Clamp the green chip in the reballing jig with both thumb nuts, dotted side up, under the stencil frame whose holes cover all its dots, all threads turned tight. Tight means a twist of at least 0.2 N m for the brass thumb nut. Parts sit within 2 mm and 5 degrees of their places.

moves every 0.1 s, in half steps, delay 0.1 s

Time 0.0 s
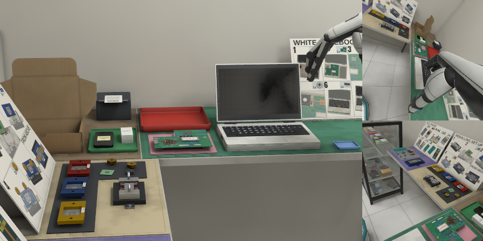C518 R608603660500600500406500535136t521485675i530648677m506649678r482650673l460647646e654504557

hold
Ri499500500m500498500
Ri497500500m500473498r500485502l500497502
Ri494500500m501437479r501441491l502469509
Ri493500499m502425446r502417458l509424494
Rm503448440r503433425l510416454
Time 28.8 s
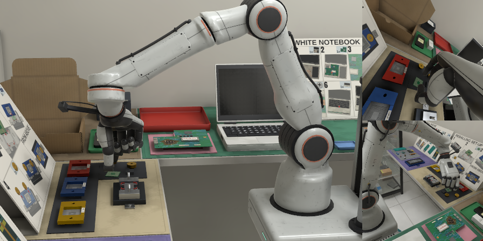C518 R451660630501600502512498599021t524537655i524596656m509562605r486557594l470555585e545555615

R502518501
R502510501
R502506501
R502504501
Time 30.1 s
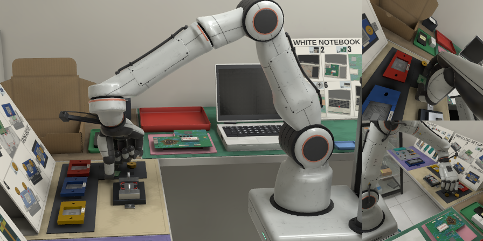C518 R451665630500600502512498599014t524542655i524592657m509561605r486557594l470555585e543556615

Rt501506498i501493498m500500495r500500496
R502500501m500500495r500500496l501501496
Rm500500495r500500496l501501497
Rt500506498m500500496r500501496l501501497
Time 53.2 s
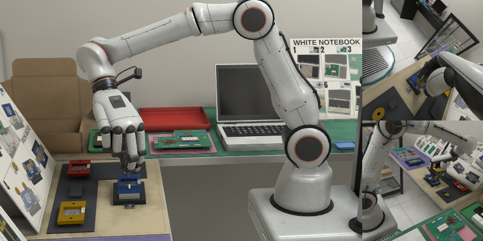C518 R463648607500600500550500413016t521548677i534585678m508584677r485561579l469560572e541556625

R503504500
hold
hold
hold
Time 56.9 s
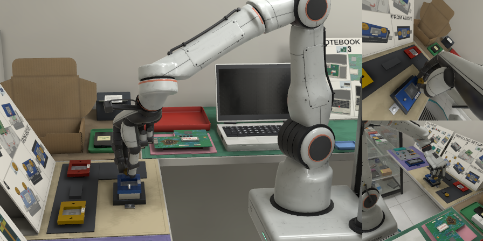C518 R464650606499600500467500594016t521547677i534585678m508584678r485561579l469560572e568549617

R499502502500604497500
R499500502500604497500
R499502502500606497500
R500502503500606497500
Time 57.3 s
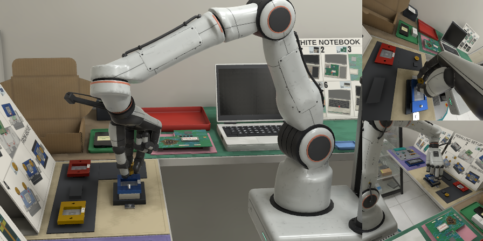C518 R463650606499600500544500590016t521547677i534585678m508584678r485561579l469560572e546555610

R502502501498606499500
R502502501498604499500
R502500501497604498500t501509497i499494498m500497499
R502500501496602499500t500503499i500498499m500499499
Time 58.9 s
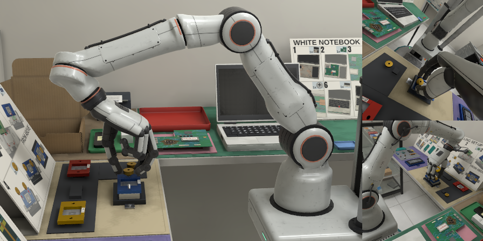C518 R463650607500600499598500522029t522541677i534592678m508592678r486557590l470556583e531562613

R502498501503394500500r500500502
R500498500503396500500
R500498500502396501500
R503496500502396501500
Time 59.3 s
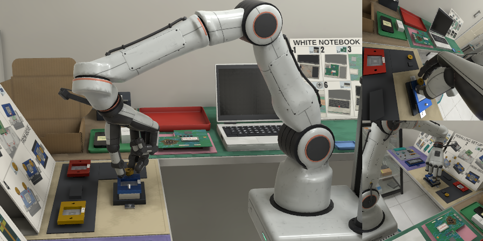C518 R463650607501600499552500585029t522541677i533591678m509592678r486557594l470556585e543556610

R503496500502394501500
R503496500500394503500
R502496501500396503500
R503496502500398503500
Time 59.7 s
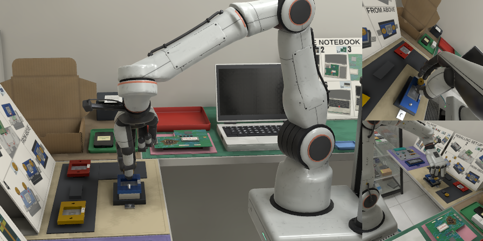C518 R463650607502600500476501597029t521541677i533591678m509592678r486557594l470556585e564549616

R503496500500404503500
R503496500498416503500
R502496501498426503500
R503498502498434503500
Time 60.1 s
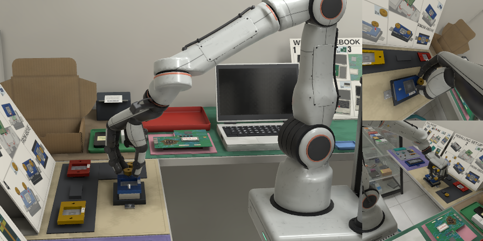C518 R463650606502600501418501557029t521541677i533591678m509592678r486557594l470556585e583548624

R502498501498444503500
R502496501498452503500
R500496503499456502500
R500498503499462502500
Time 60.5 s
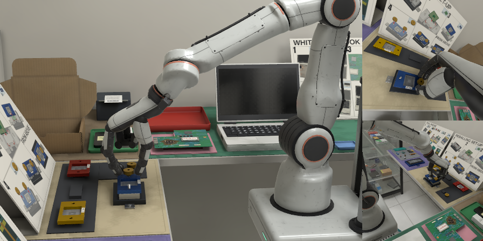C518 R464650606501600501401501516029t521541677i533591678m509592678r486557594l470556585e591549625

R499498502498464503500
R499498502499464502500
R500498503497466500500
R500498503497464500500
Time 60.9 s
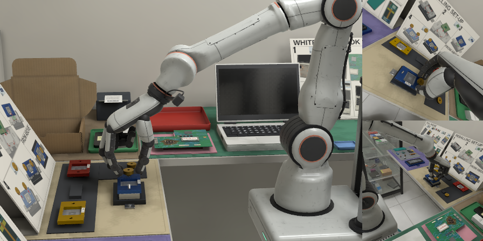C518 R464650606501600501401501488029t521541677i533591678m509592678r486557594l470556585e592549624

R499498502497464500500
R499498502497460500500
R500500500498456499500
R500498500498452499500
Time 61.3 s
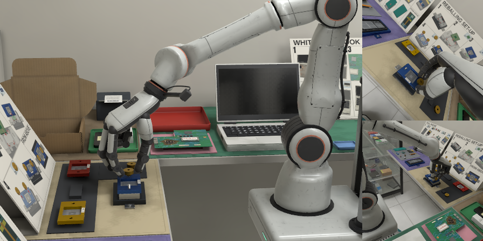C518 R464650607500600501408501460029t521541677i533591678m509592678r486557594l470556585e588548622

R500500500498446499500
R499498502497440500500
R499500502498432499500
R499500502498424499500
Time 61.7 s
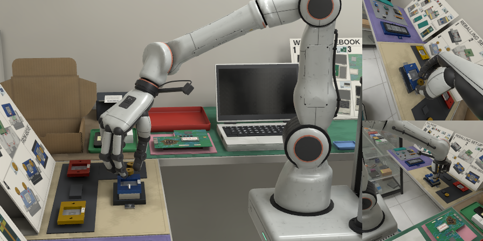C518 R464649606500600501432500427029t521541677i533591678m509592678r486557594l470556585e578548623

R499502502498414496500t500505500i500495500m500496500
R500502503498406496500t500506500i500494500m500495500
R502502501501398496500t500506500i500494500m500495500
R500502500501396496500t500500499i500494499m500495500
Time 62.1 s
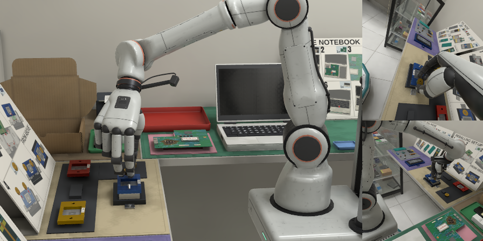C518 R463650607499600501489500401022t522544677i533587678m509589678r486557594l470556585e559550626

R498502499499410494500i500494500m500495500
R498502499499448494500t499504499i500499500m499500500
Rt499511498i499498499m499500499r500500498l501500499
Rt500515497i499495498m500498499r500500496l501500496
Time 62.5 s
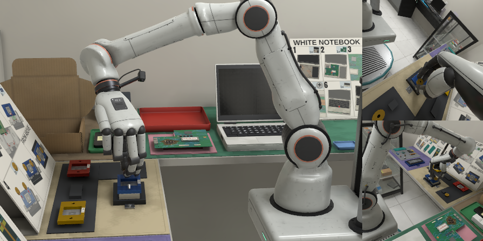C518 R463650606499600499549500413020t523543677i534584679m509584678r486557594l470556585e542556625

Rt500516496i499493497m500495498r500500496
R503500500501514498500r500500496l501501496
R503500500501552498500r500500496l501501496
R503500500500588500500t501514496r500500496
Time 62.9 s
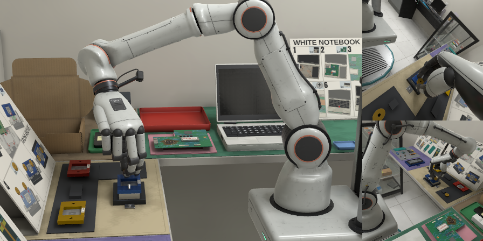C518 R463650607500600500546500411018t522546677i534584678m509585677r486557589l470556580e542556626

R503500500499604502500t502514496r500501496l500500497
R503500500500604503500t503514496r499501496l500500497
R503500500500596503500
R504500498499588504500r499501497l500501497
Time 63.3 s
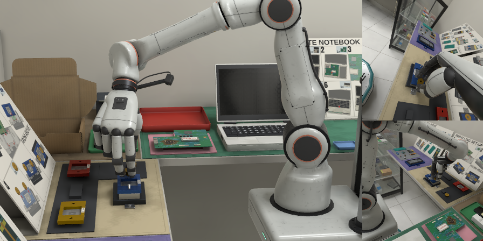C518 R463650607502600501477501403017t521546677i534584678m509585677r486558584l470557576e560550625

R504500498499578504500
R504500498499570504500
R501500498500562503500t504514497r500502498l500501499
R501500498502554504500
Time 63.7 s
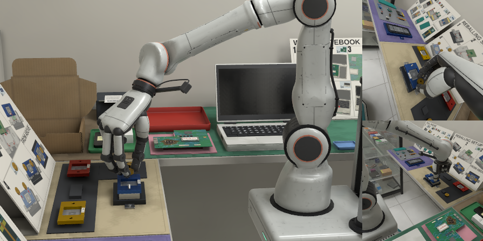C518 R463650607502600500426501433017t521546677i534584678m509585677r486558581l469558573e579548623

R501500498503550502500
R501500498502546501500m500495498r500502499
R501500498500540503500
R501500498500538503500
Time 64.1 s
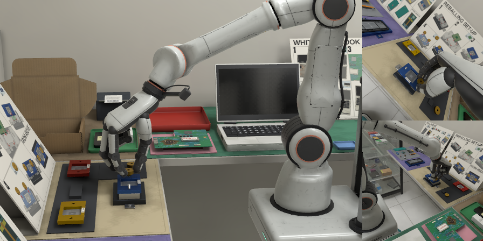C518 R464650607501600500406501466017t521546677i534584678m509585677r486560579l469559573e588548622

R501500498502536501500
R501500498502536501500t505514496i498493498
R500500497500536500500
R500500497500536500500
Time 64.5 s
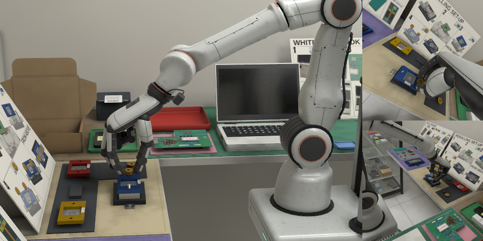C518 R464650607500600500400500493017t521546677i534584678m509585678r486561579l469559572e592549624

R500500500503540500500
R500500500503544500500
R500500500502548501500
R500500500502558501500
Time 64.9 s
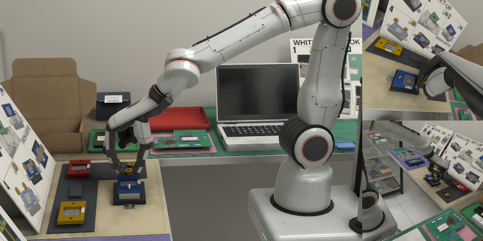C518 R464650607501600500403501523017t524547677i534584678m509586678r486561579l469559572e591549625

R500500500501570498500
R498500499501580498500t501512497m500493497
R498500499503590500500
R499500502503598500500
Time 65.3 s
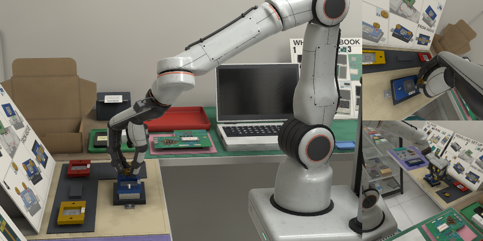C518 R464650607500600499426501567017t524547677i534584678m509586678r486561579l469559572e582548624

R499500502501602498500
R500500500500604497500
R499500502501606496500
R499500502501606496500
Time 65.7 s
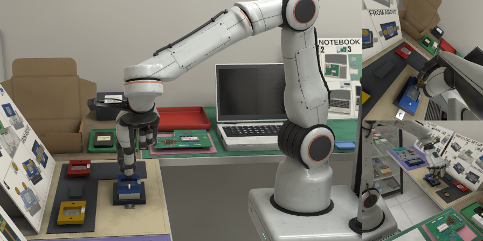C518 R463650607499600500492500600017t524547677i534584678m509585677r486561579l469559572e561550614

R500500500500604497500
R502500501500604500500
R502500501500606497500
R502500501498606499500
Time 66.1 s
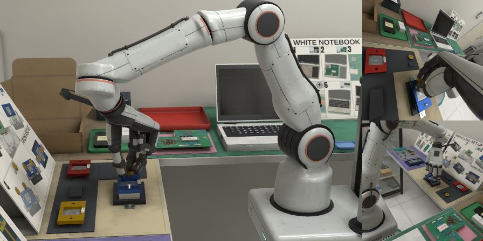C518 R463650607499600501566500575017t524547677i534584678m509585677r486561579l469559572e540557610

R502500501498604499500
R502500501498604499500t500508498i499496499m499496499
R502500501497602500500t500501500i500499500m500499500
R502500501497588500500t500499500i500501500m500501500
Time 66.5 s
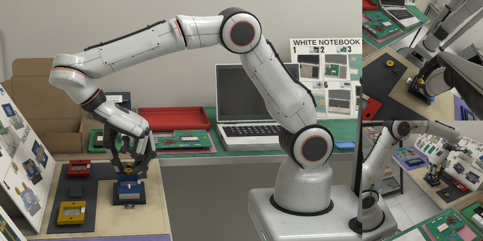C518 R463650607500600502600500506017t524546677i534584678m509585677r486561579l469559572e530563615

R502498501497550500500t500499500i500501500m500502500
R502498501497516500500t500498500i500502500m500502500
Rt500498500i500503500m500503500
Rt499496500i500506500m500504500r500498503l501498503
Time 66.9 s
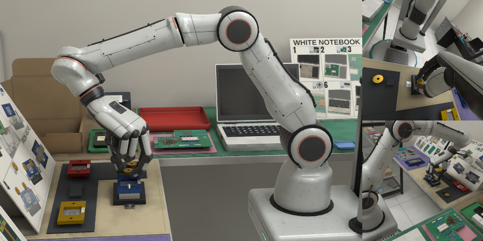C518 R463650607501600501594499465021t524544677i534586678m509587678r486561579l469559572e530562619

R502498501499498502500t499497499r500498505l501496504
R503498502499470502500t498499499r500496506l501498507
R503496502500430500500r500498508
R503496500500404500500r500500506l501500503
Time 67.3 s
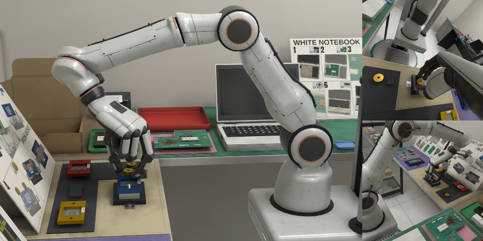C518 R463650607500600500596500474029t523541677i534592678m509591678r486558584l469556577e530562619

R501498498503396500500r500500506l500500502
R501498498503394500500r500500503l500500502
R500498500503394500500r500500503l500500502
R502498501503396500500l501500503
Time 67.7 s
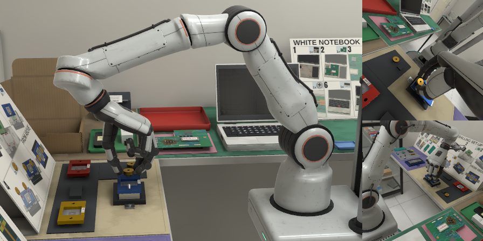C518 R463650607500600499588501547029t522541676i534592678m509591678r486557592l469556581e534561611

R502498501504396501500
R500498500503396502500
R501496498502396501500
R503496500502396501500
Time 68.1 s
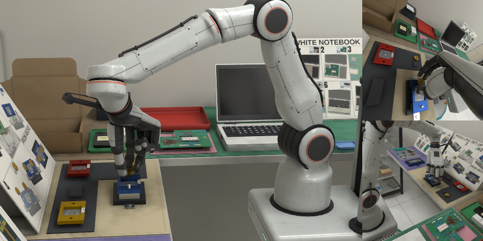C518 R463650607500600500529500596029t522541676i534592678m509591678r486557594l470556584e550554611

R503496502500396503500
R502496501500396503500
R503496500500400503500
R503498500499408502500
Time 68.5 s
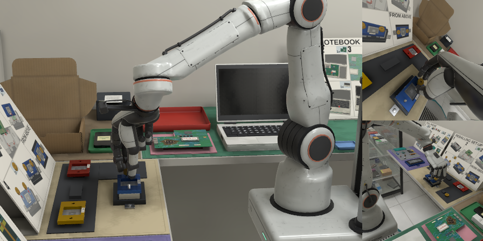C518 R463650607501600500452500588029t522541676i534592678m509591678r486557594l470556584e571548619

R503496502498420503500
R503496502498428503500
R502496501498438503500
R502498501498446503500
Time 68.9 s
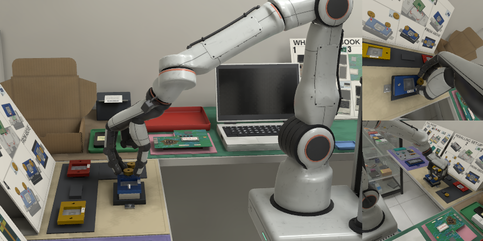C518 R464650607502600500409501542029t522541676i534592678m509591678r486557594l470556584e587548625

R502498501498452503500
R500498503499458502500
R499496502499462502500
R499498502499464502500
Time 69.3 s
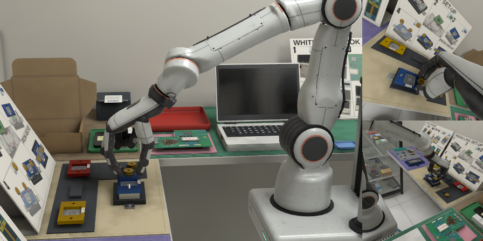C518 R464650606501600501400501506029t521541676i534592678m509591678r486557594l470556584e592549625

R500498503499466502500
R500498503497466500500
R499498502497464500500
R499498502497462500500
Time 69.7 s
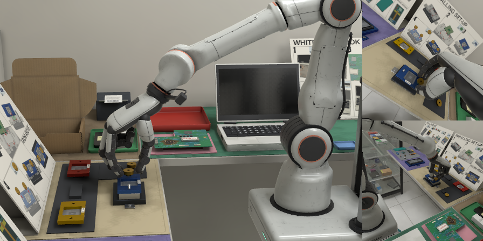C518 R464650607501600501402501479029t521541676i534592678m509591678r486557594l470556584e591549623

R500500500497458500500
R500500500497456500500
R499498502498450499500
R499498502498444499500
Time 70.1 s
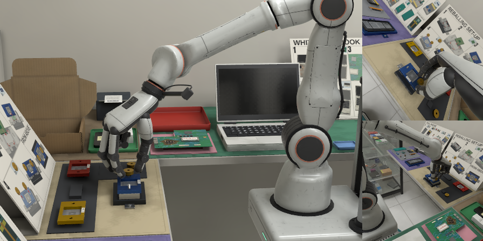C518 R464650607500600501413500450029t521541676i534592678m509591678r486557594l470556584e586548622

R499500502498438499500
R502500501498430499500
R502500501498422499500
R499500502498412496500t500504500i500494500m500495500
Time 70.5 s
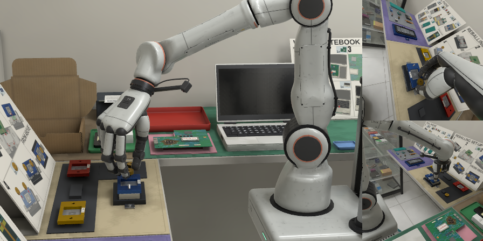C518 R464650607499600501446501416029t522541676i534592678m509591678r486557594l470556584e573548623

R499502502499402494500
R499504502501396496500t500504500i500494499m500495500
R500504500501396496500t500499500i500494500m500495500
R500502500499420494500i499499500m500495500
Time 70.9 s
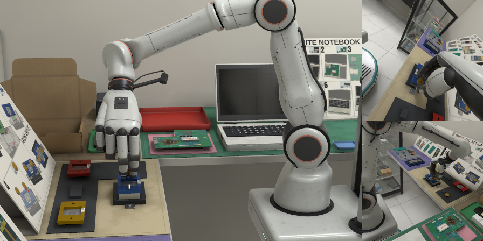C518 R463650607498600501515501401021t522544677i534586678m509586678r486557594l470556584e552552626

R500502500499462494500t500502500m500500499
Rt500508499i499498499m500499499r500500498l500500498
R502500501t501512497i499495498m500497498r500500496l500500496
Ri499494498m500496498r500500496l501501496
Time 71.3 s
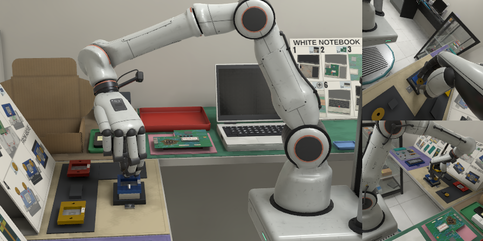C518 R463650607499600500550500413019t522545677i533585678m509584677r486557593l470556584e541556625

R503500500501524498500t501511497m500495498r499500496l501501496
R504500501501564498500t500507498i499496499m500497499r499500496l501501497
R504498501500594500500t501507498r500500496l500501497
R504498501500606503500t502509498r500501496l500501497
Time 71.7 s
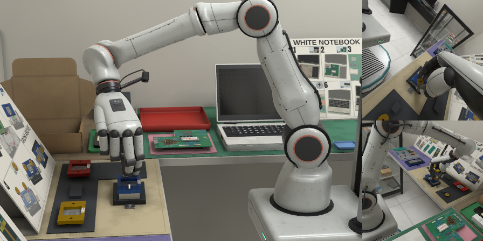C518 R463650607501600501529500404017t520546676i533584678m509584677r486557588l470557578e546554626

R504498501499602504500t503510497i499496498m500496498r500501496l500501497
R504498501499594504500t503511497i499495498r500501496l500501497
R503498500499586504500r500501496l500501497
R503498500501574506500r500501497
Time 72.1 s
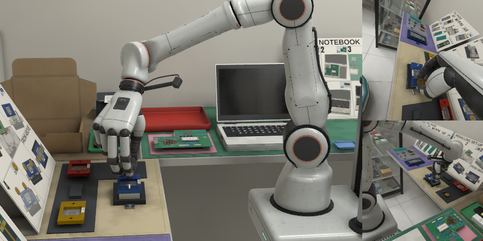C518 R463650607502600500456501410017t520546676i533584677m509584677r486558583l469559574e567548624

R503498500502566504500r499502498
R503498500500560503500
R503498500500552503500
R503498500502548504500
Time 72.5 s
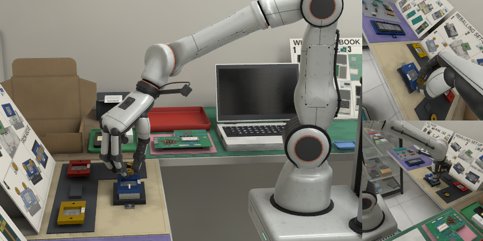C518 R463650607502600500417501444017t520546676i533584677m509584677r486560580l469559572e583548622

R503498500503544502500
R503498500502540501500
R501498498502536501500t504510498r500501499
R501498498502536501500
